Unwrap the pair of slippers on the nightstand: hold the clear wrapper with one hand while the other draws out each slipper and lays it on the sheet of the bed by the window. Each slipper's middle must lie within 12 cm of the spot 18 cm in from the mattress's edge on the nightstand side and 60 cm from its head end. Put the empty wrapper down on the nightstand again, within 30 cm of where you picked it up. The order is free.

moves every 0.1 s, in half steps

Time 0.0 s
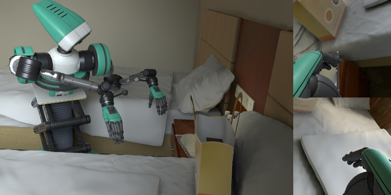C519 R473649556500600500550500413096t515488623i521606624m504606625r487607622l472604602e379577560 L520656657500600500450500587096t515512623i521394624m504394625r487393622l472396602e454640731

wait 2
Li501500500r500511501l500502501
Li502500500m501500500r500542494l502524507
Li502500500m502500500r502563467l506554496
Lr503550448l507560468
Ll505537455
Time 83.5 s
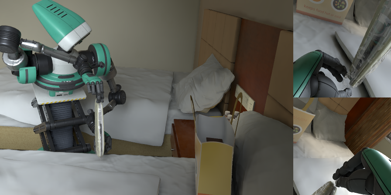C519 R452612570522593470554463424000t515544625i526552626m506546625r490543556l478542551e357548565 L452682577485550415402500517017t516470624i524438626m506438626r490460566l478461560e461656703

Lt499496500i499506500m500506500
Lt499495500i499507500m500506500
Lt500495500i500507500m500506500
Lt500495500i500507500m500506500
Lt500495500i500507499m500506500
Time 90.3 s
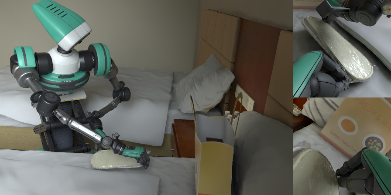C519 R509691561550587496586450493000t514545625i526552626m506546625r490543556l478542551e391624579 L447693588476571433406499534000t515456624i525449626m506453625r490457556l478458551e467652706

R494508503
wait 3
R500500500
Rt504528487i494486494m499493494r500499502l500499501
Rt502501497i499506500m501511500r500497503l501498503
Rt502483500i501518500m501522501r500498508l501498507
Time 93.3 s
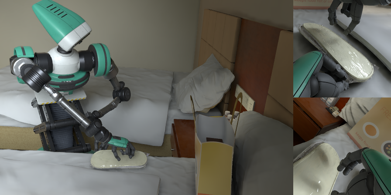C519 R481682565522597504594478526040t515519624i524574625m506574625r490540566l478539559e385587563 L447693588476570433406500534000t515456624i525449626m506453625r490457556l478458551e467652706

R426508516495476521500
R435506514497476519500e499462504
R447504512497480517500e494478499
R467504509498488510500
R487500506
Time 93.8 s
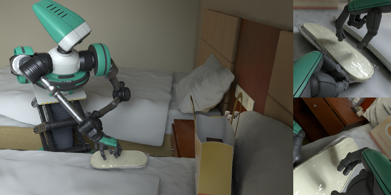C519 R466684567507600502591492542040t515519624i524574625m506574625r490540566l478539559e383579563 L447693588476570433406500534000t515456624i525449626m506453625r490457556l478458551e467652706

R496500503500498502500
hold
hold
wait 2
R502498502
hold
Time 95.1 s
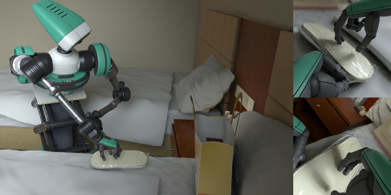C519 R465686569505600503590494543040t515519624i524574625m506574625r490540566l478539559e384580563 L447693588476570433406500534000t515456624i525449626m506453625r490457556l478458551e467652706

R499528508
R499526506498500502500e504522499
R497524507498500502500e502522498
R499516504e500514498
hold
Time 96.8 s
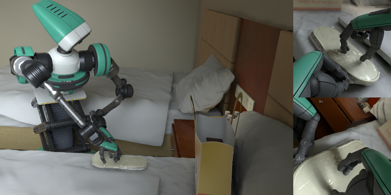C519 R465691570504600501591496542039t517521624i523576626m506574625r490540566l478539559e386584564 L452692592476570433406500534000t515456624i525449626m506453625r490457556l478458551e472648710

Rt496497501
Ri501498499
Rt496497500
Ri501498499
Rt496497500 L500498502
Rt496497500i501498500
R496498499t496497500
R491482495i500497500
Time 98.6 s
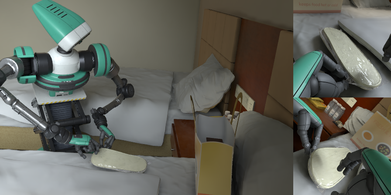C519 R440679563537592512588461529040t515519624i524574625m506574625r490540566l478539559e339591550 L453688591476570433406500534000t515456624i525449626m506453625r490457556l478458551e473648710

R454518513509514468500e395594527 L507434479500502498500
R464520514508512472500 L509430478497504496500
R474516512505510481500 L515430479493508493500
R487510506502506490500 L519430481488514490500
R496502503 L524428482486518486500
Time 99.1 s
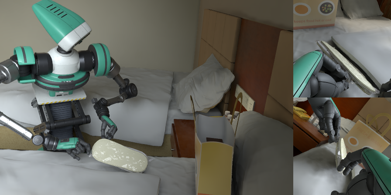C519 R433683565555582512580443518040t515519624i524574625m506574625r490540566l478539559e320608556 L455672586476569432407504538000t515456624i525449626m506453625r490457556l478458551e479645706

L525426482483522484500
L525428482483524484500
L525428482481524485500e559438499
L525426482481524483500e575410488
L527426482481522483500e578392484
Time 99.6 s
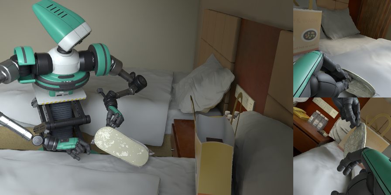C519 R433683565556582512580443518040t515519624i524574625m506574625r490540566l478539559e320608556 L462651580470562428420526555000t515456624i525449626m506454625r490457556l478458551e495630705

L530428483481522485500m498516490e559398491
L530430483483524484500e536418500
L528430484483524484500e521436507
L527428482481522483500t505467482e513450508
L524432484483520484500
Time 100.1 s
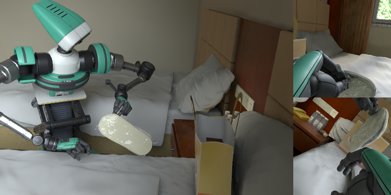C519 R433683565556582512580443518040t515519624i524574625m506574625r490540566l478539559e320608556 L469634576464556426436543564000t515455624i525449626m506455625r490457556l478458551e505609705

L520444487486518486500m498515490
L515458490489514492500
L509478495
L502492498498502498500
hold
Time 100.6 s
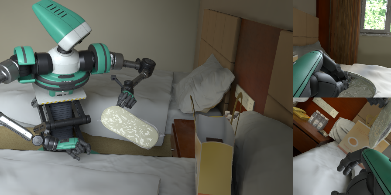C519 R433683565556582512580443518040t515519624i524574625m506574625r490540566l478539559e320608556 L473623573460553425448554566000t515455624i525449626m506455625r490457556l478458551e506605705

L500500500
hold
hold
hold
hold
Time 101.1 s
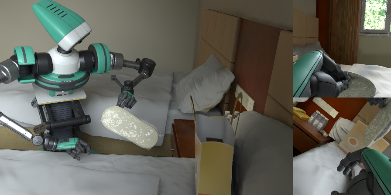C519 R433683565556582512580443518040t515519624i524574625m506574625r490540566l478539559e320608556 L473623573460553425448554566000t515455624i525449626m506455625r490457556l478458551e506605705

hold
hold
hold
hold
hold
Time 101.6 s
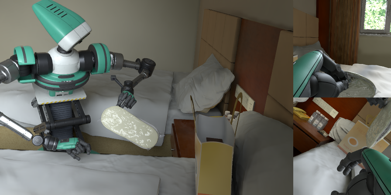C519 R433683565556582512580443518040t515519624i524574625m506574625r490540566l478539559e320608556 L473623573460553425448554566000t515455624i525449626m506455625r490457556l478458551e506605705

hold
hold
hold
R510500500 L497512509499498506500
R525500502 L497524517500496512500
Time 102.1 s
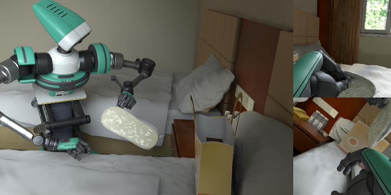C519 R434683565556582512580443517040t515519624i524574625m506574625r490540566l478539559e321608556 L473625574459551424446553565000t515455624i525449626m506455625r490457556l478458551e506605706

R537502502500502500500 L497534521500494516500
R543500501 L497534521501494518500
R547502501500502500500 L499534522501492522500
R547502501500502500500 L505532521502492524500
R547502501 L509530521502492524500
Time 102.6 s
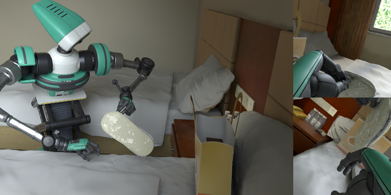C519 R446684566556582511580443516040t515519624i524574625m506574625r490540566l478539559e329612555 L473634580455544422433541562000t515455624i525449626m506455625r490457556l478458551e504605710

R547500501500504500500 L515526518502490526500
R549500500 L518520513502490528500
R549502500 L526514510500490528500
R549500500500502500500 L531504505500490528500
R547502501 L536496500502490528500
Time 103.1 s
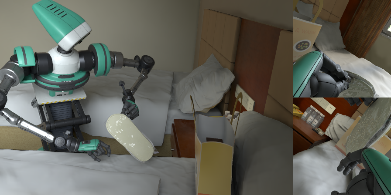C519 R458684566556582511581443514040t515519624i524574625m506574625r490540566l478539559e339616555 L479637582453533418419521555000t515456624i525449626m506455625r490457556l478458551e504602711

R547502501500504500500 L540486496502490528500
R549502500 L543480493502490526500
R547502503 L545480493502490524500
R549500500498502498500 L545480491502490524500
R547500501 L540484494501492522500
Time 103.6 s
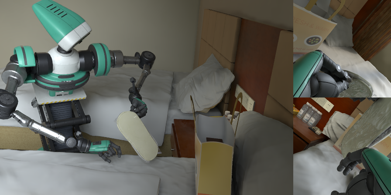C519 R471685566557582509581443513040t515519624i524574625m506574625r490540566l478539559e350620557 L491632580453523415412501548000t515456624i525449626m506455625r490457556l478458551e505595710

R545500501500502500500 L538486494499492520500
R538500500500502500500 L534488495501494518500
R531500501 L528490496500494516500
R516500501 L516494500
R506500501500502500500
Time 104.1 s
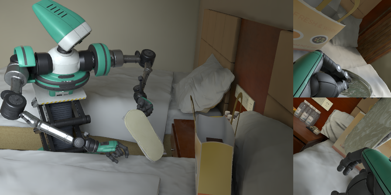C519 R479685566557582509581443512040t515519624i524574625m506574625r490540566l478539559e359621558 L498630579454518413411490544000t515456624i525449626m506455625r490457556l478458551e505592710

hold
R498498500
hold
hold
hold
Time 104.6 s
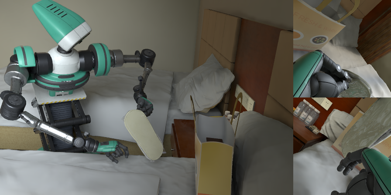C519 R479685566557582508581443512040t515519624i524574625m506574625r490540566l478539559e358621559 L497630579455518413411490544000t515456624i525449626m506455625r490457556l478458551e505591710

hold
hold
hold
hold
hold
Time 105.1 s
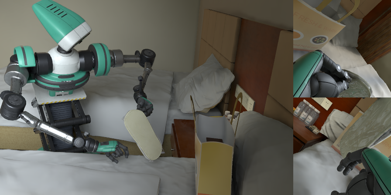C519 R479685566557582508581443512040t515519624i524574625m506574625r490540566l478539559e358621559 L497630579455518413411490544000t515456624i525449626m506455625r490457556l478458551e505591710

hold
hold
hold
hold
hold
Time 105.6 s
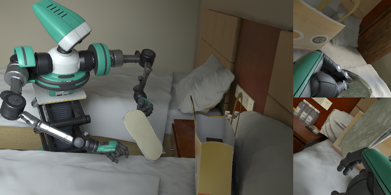C519 R479685566557582508581443512040t515519624i524574625m506574625r490540566l478539559e358621559 L497630579455518413411490544000t515456624i525449626m506455625r490457556l478458551e505591710

hold
hold
R496486488499498504500
R492472475497494509500
R490458461498492510500 L500498500
R487456455498492512500 L498500500
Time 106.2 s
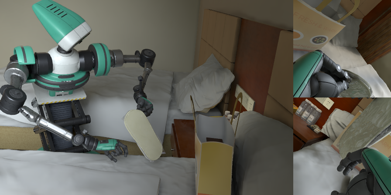C519 R477680562553585509583447515040t515519624i524574625m506574625r490540566l478539559e361611555 L497630579455518413411490544000t515456624i525449626m506455625r490457556l478458551e505591710

R485456446496492515500 L484508502501500494500
R484462440497490517500 L464518504502500488500
R484468434497488517500 L448526504503500481500
R485474429497488517500 L440530505502498475500
R485478429495488517500 L434532506502498473500
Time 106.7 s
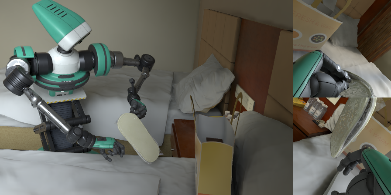C519 R473671546540591511588459524040t515519624i524574625m506574625r490540566l478539559e370589555 L488635580458525413410500544000t515455624i525449626m506455625r490457556l478458551e504602711

R488482433494488515500e537488515 L430534505502498473500
R489486443496488513500e528504514 L430534505502500473500
R491490455498492510500e526512510 L432536505505500477500
R496492474499496506500 L436540504505498481500
L438544504506496485500
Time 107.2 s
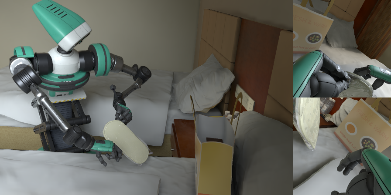C519 R470668532529595511589469533040t515519624i524574625m506574625r490540566l478539559e378589558 L471645581466537413411518543000t515455624i525449626m506455625r490457556l478458551e498621710

L440548503509494491500
L441548501511494494500
L441550499512492496500
L443552501512492496500
L443552501512492496500
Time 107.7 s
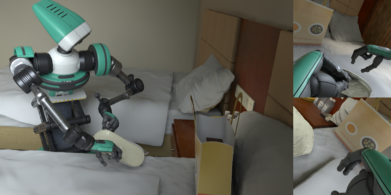C519 R470668532529595511589469533040t515519624i524574625m506574625r490540566l478539559e378589559 L456659581474546415410519539000t515455624i525449626m506455625r490457556l478458551e487639705

L443552501510494496500
L445552500510494498500
L451552500510492498500
L457550499510492500500
L464550500510492502500
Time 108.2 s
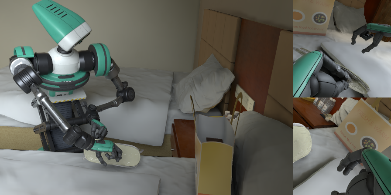C519 R470668532529595511589469533040t515519624i524574625m506574625r490540566l478539559e378589559 L443673581480554418408518534000t515455624i525449626m506455625r490457556l478458551e473651701

L468550501509492503500
L470550501509490503500
L471550498509490503500
L473548498509492503500
L478542499507492503500
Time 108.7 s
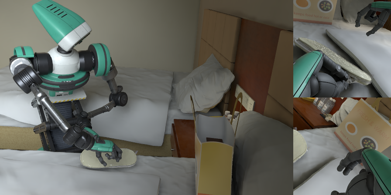C519 R470668532529595511589469533040t515519624i524574625m506574625r490540566l478539559e378589559 L435686581485560421405513528000t515455624i525448626m506455625r490457556l478458551e462657698

L482532499505494503500
L490518500
hold
L500500500
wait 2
L500502498500506500500
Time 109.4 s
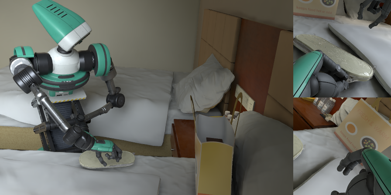C519 R470668532529595511589469533040t515519624i524574625m506574625r490540566l478539559e378589559 L433691581487561422404511525000t515455624i525448626m506455625r490457556l478458551e459659697

L502504498500512500500
L502504498500514500500
L501504496500512500500
L502502498502508500500
hold
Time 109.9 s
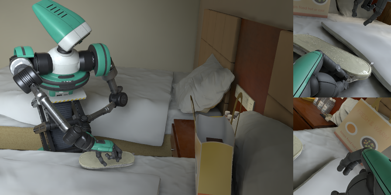C519 R470668532529595511589469533040t515519624i524574625m506574625r490540566l478539559e378589559 L433692580479561424407511534000t515455624i525448626m506455625r490457556l478458551e463657697

L500500500
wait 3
Lt504471485i494518492m498512492r500501501l500500501
Lt502489494i498503498m500499497r500502503l501501503
Lt500509500i499492500m501487500r500501505l501502507
Lt500517501i500487500m501482501r500501505l500502505
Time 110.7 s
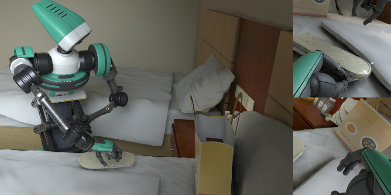C519 R470668532529595511589469533040t515519624i524574625m506574625r490540566l478539559e378589559 L433692580479562424407511535000t515455623i525445626m506450624r490458559l479460554e463657697

Lt500520502i499487499m500484502
Lt500512501i499489499m499491501r500500502l500500502
Lt500504500i499492498r500500502
Lr500500502l501500502
L500500502t500499500i500497500r500500502
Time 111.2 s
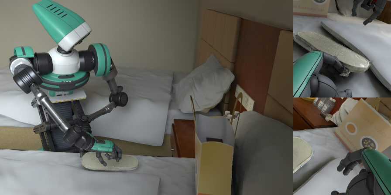C519 R470668532529595511589469533040t515519624i524574625m506574625r490540566l478539559e378589559 L433692580479562424407511535025t515473624i523431624m506434626r490459563l478461558e463657697

L501500506i500499501
L502500510i501500501r500501501
L502498514i501501501r500501501
L503492520i501502501
L506484525i500503501r500500501
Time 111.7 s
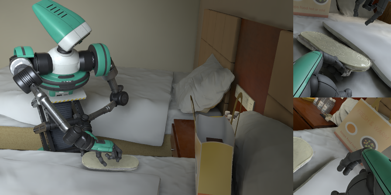C519 R470668532529595511589469533040t515519624i524574625m506574625r490540566l478539559e378589559 L433691583479562424407511535024t515472624i524431625m506434626r490460565l479461559e464656700

L509476531498502500500i500503500r500500501
L510468535498502498500
L515466528499506494500
L521472515498514488500
L519482505498516488500
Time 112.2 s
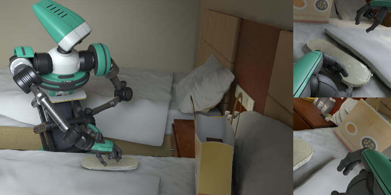C519 R470668532529595511589469533040t515519624i524574625m506574625r490540566l478539559e378589559 L437684590477562425409515540023t515472624i524434625m506434625r490460566l479461559e472650706

hold
L502498502500502498500
L498498500
hold
L506496497497506494500
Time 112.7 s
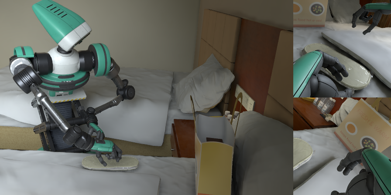C519 R470668532529595511589469533040t515519624i524574625m506574625r490540566l478539559e378589559 L438683591476562425412518543023t515472624i524434625m506434626r490460566l479461559e474648707

L517492495496516486500
L527488494497526478500
L527484494496528476500
L525484494496528476500
L524484496496528476500
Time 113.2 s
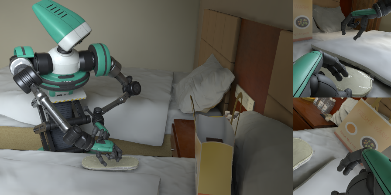C519 R470668532529595511589469533040t515519624i524574625m506574625r490540566l478539559e378589559 L443680589473565429427534559023t515472624i524434625m506434626r490460566l479461559e485640707

L524484498498530476500
L522484501498528476500
L521482503498528476500
L519482505498528476500
L521482505500528476500
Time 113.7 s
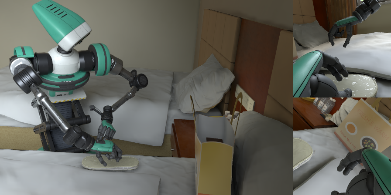C519 R470668532529595511589469533040t515519624i524574625m506574625r490540566l478539559e378589559 L449676590470570435453548574023t515472624i524434625m506434626r490460566l479461559e495629707

L519486507500528476500
L518486509501528478500
L518484511503528477500
L520486509502528475500
L523490505500528476500
